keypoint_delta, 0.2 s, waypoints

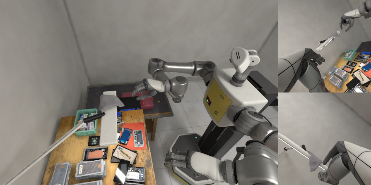R -13 542 520, -78 61 -10, -61 -79 -8, 12, tips 15 30 134, 16 71 136, 7 47 80, -11 43 72. L 164 578 199, -35 93 14, 87 38 -33, 104, tips 9 10 133, 25 -112 135, 6 -113 135, -11 -113 131. Camera 1124, 0 70 71, 100 0 0

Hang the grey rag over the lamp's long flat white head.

R508502504502504502497497501t500500500i500500500m500500500r500500500 L500500500
